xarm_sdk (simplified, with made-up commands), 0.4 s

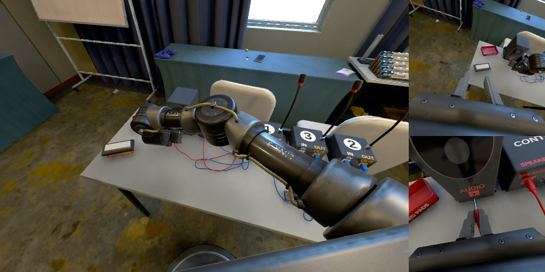R 646 40 51, 61 -28 -74, -41 -91 0, 12. L 434 455 388, 71 -24 -67, -31 -95 1, 33. Base. Head -9 48. Camera 128 -12 611, 66 -11 -74, -16 -99 0
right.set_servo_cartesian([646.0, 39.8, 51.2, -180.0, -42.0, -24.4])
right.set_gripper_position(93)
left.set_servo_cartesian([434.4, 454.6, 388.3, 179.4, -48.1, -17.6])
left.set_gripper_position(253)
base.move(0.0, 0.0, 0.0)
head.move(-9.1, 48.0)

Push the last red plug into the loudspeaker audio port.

right.set_servo_cartesian([649.3, 38.4, 49.9, -179.8, -42.0, -24.4])
right.set_gripper_position(0)
left.set_servo_cartesian([434.2, 454.6, 388.3, 179.4, -48.1, -17.6])
head.move(-9.0, 48.0)
